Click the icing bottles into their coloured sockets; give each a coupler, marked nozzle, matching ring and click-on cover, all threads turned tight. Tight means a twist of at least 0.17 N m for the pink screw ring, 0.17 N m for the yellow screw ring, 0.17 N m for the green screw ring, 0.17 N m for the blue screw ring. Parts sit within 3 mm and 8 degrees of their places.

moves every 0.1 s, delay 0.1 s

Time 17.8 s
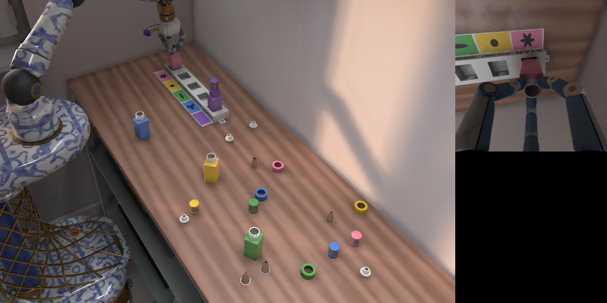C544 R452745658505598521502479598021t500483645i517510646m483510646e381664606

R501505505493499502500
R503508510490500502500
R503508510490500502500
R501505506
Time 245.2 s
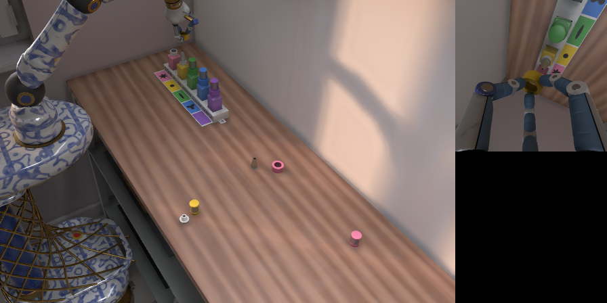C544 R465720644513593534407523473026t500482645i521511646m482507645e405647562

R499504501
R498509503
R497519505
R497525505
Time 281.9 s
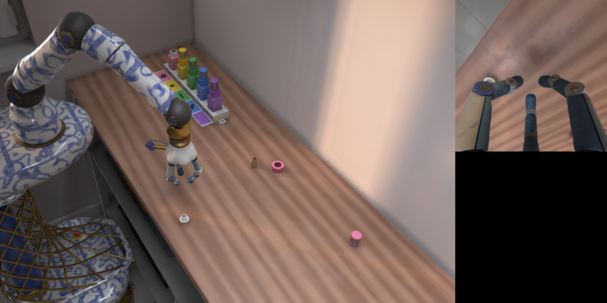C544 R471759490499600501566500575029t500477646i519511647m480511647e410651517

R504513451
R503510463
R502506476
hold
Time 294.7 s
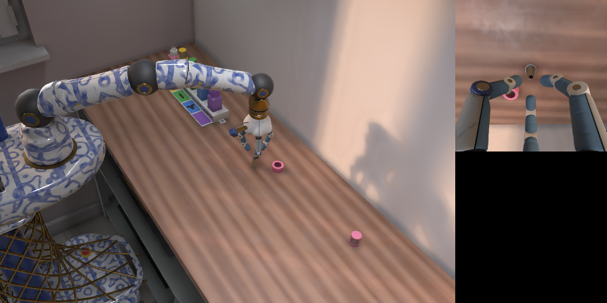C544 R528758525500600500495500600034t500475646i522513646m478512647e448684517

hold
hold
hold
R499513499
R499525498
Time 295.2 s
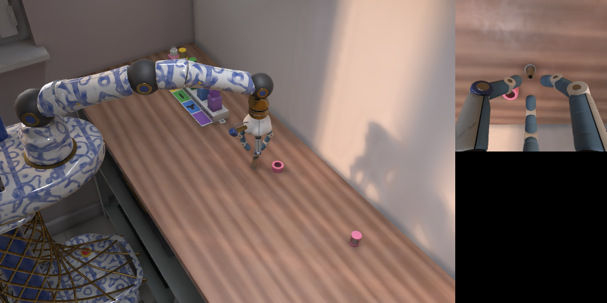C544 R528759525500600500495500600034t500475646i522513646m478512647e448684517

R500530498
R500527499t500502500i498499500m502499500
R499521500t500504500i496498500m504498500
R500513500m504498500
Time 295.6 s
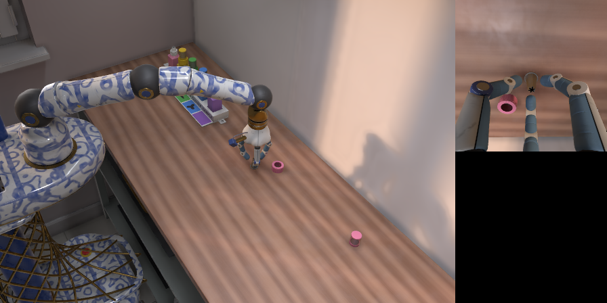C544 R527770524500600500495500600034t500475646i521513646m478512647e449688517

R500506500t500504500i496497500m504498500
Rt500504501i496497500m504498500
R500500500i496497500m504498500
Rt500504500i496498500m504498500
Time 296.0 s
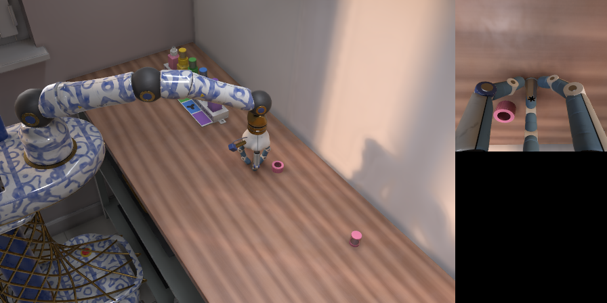C544 R527773524500600500495500600024t500480646i517510647m482510647e449690517

Rt500505500i496498500m504498500
Rt500506500i495498500m505497500
Rt500502499i497498498m503498498
Rt500506496i490494494m510494494
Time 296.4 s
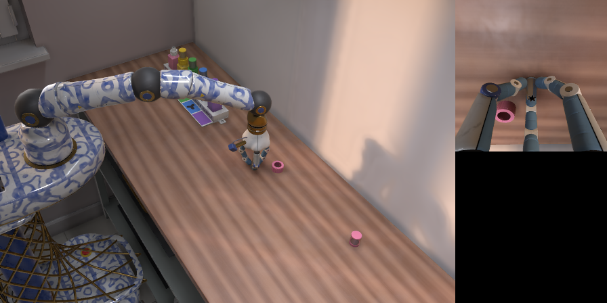C544 R527773524500600500495500600017t500484647i514508647m485509647e449690517

Rt500511493i485491490m516491490
Rt500513493i484491490m517491490
R499498501m516491491
R496490504500501500500i485492491
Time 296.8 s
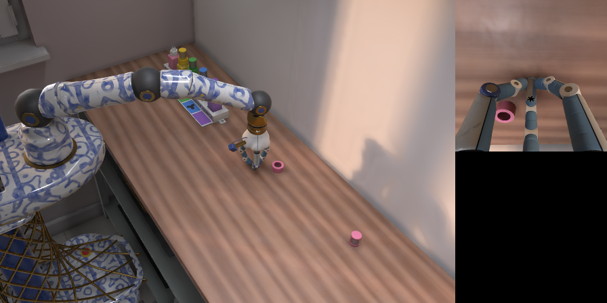C544 R527773524500600500495500600014t500485646i513507646m487508646e449690517

R491480509
R479475520500502500500
R469474530500503500500
R463474536499504500500
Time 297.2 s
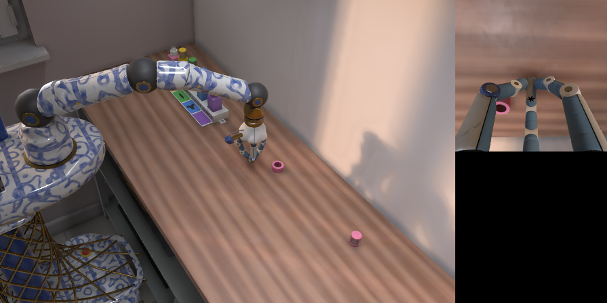C544 R523767528500600500497500600014t500485646i513507646m487508646e446680518

R462476538499504501500
R463478538500504501500
R462478538500503501500
R462478539500503501500
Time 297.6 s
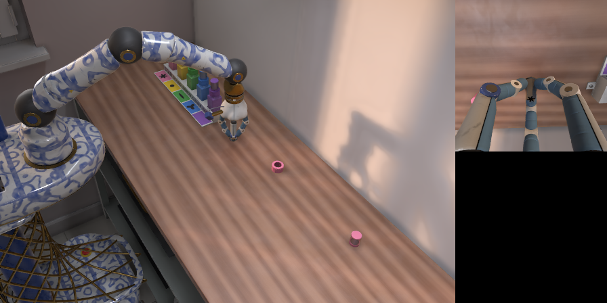C544 R509757544501600500502500600014t500485646i513507646m487508646e436662525

R464479540500503501500
R467479541500504501500
R468478543500504501500
R471478545500503501500
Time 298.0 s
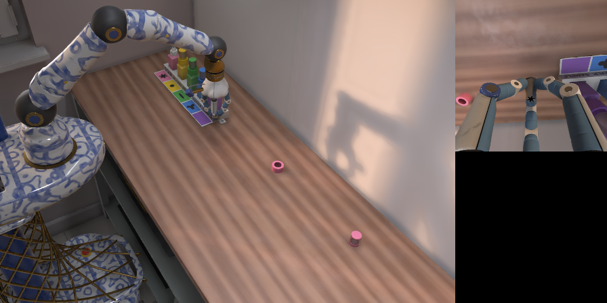C544 R494748561501600500507500600014t500485646i513507646m487508646e426651532

R472478547500503501500
R475479547500503501500
R477479547500503501500
R480479548500503501500
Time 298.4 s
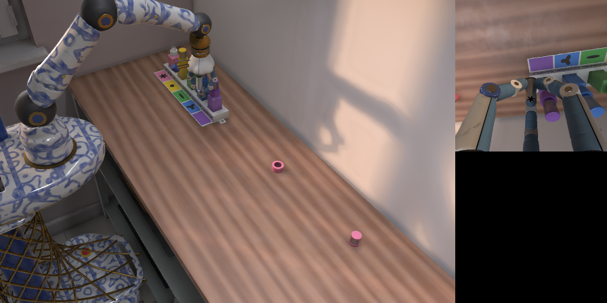C544 R482739581500600499512500599014t500485646i513507646m487508646e419647540

R481479550501504500500i485493492m515490491
R484480551501503500500
R485479552500503500500
R486481553500503500500
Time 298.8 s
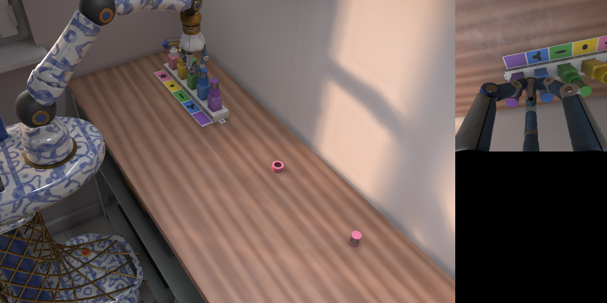C544 R475730602500600500517500598014t500485646i512507646m486508646e417649549

R486483553500504500500
R487487553500503500500
R488493550500503500500
R491503539501503500500
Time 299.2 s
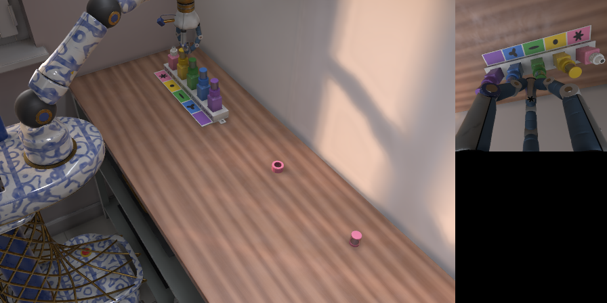C544 R469722627500600499523501597014t500485646i512507646m486508646e417665568

R494511525501503500500
R498509511
R500504503
hold
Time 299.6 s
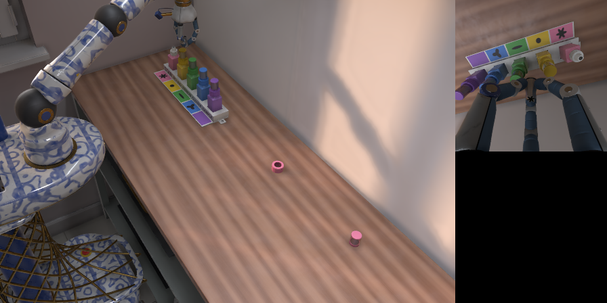C544 R467725637500600500526500597014t500485646i512507646m486508646e417672573

hold
hold
hold
B500503500
B500511500
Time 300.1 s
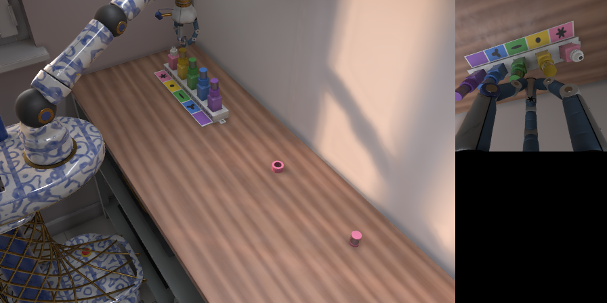C544 R467725637500600500526500597014t500485646i512507646m486508646e417672573

B500522500
B500533500
B499540500
Ri486492492m516490490 B499544500
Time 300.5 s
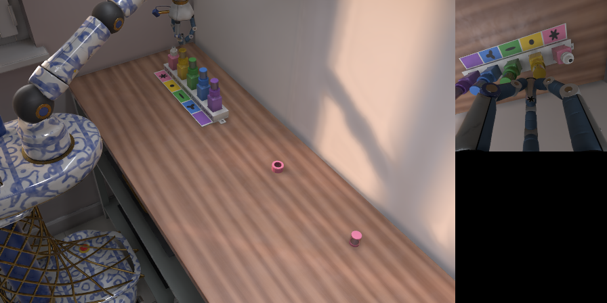C544 R463725643500600500526500597014t500485646i512507646m486508646e413671580

B500542500
B500538500
B500530500
B500519500
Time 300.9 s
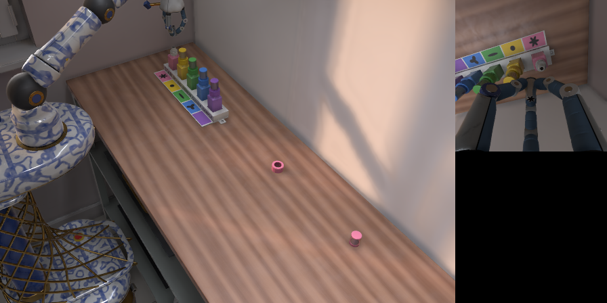C544 R454725659500600500526500597014t500485646i512507646m486507646e404671595

hold
hold
hold
hold
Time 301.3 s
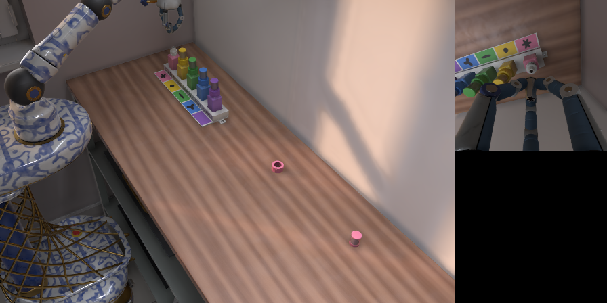C544 R452725662500600500526500597014t500485646i512507646m486507646e402672599

hold
hold
R500501500
R501506501
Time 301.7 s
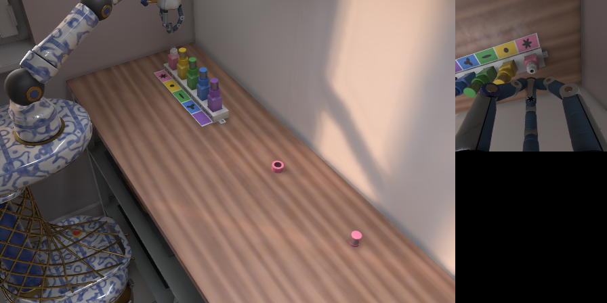C544 R452725662500600500526500597014t500485646i512507646m486507646e402671599

R501513501
R502523501
R502530502
R502528502
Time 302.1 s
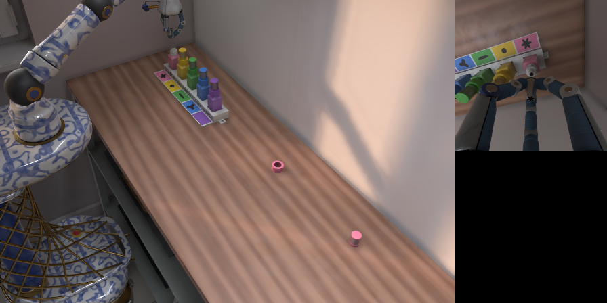C544 R452732663500600500526500597014t500485646i512507646m486507646e402672599

R501521501
R501511501
R500504500
hold
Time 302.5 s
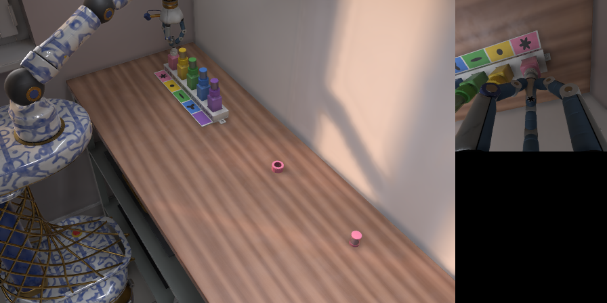C544 R453740664500600500526500597014t500485646i512507646m486507646e403674599

hold
hold
hold
R500507500500497500500
R500513500500495500500
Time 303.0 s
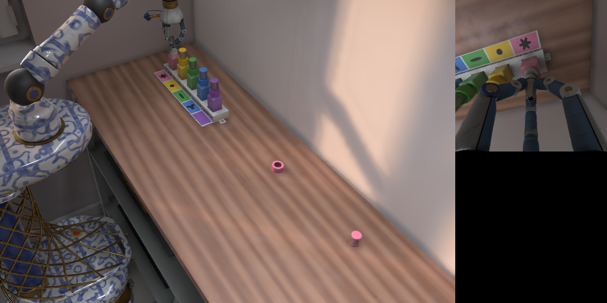C544 R453740664500600500526500597014t500485646i512507646m486507646e403674599

R500514500
R500511499
hold
R500501500
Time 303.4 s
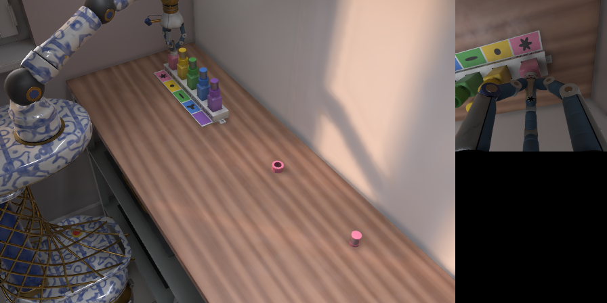C544 R453745663500600500521500598014t500485646i512507646m486507646e403675599

hold
R500500500
Rt500509496i490494495m513493493
Rt500503499i497498499m504497498
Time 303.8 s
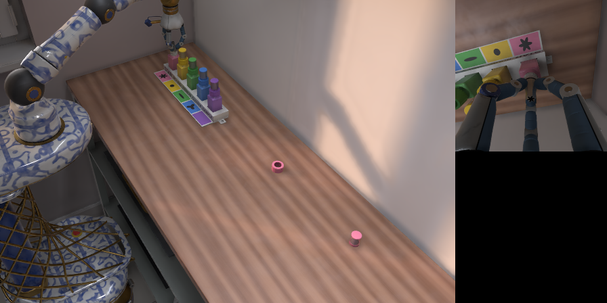C544 R453746663500600500521500598014t500485646i512507646m486507646e403675599

R500499500t500499500i500501500m499500500
Rt500499500i501501500m499500500
R500499500t500498500m498501500
Rt500498499i502501499
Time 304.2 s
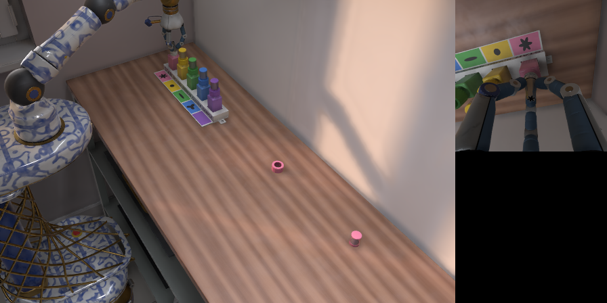C544 R453746663500600500521500598018t500483647i514508646m485508647e403675599

Rt500496500i504502500m496502500
Rt500496500i504503500m497502500
hold
R500493500500499500500i502501500
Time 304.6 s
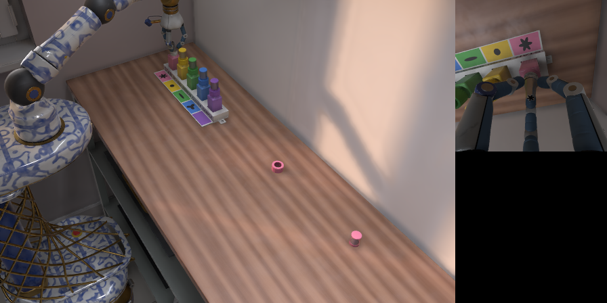C544 R453745663500600500521500598026t500479646i517510646m482510647e403675599

R500482499500497500500t500499500m499501500
R504470494500495500500
R509461487500493500500i501501500
R516462477500492501500t500494500i506503500m495503500
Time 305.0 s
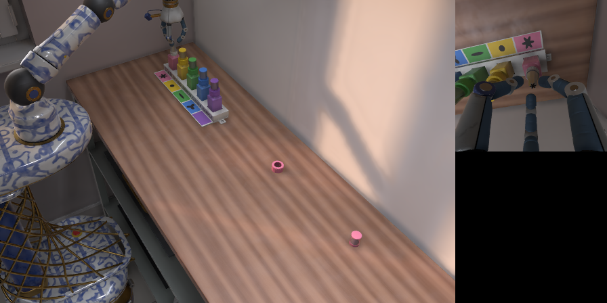C544 R454737662500600500516500599028t500478646i519511646m481511647e403673598

R523468468500492500500t500490500i509505500m491505500
R528478462500492500500
R529485458500492500500
R530491456500492500500
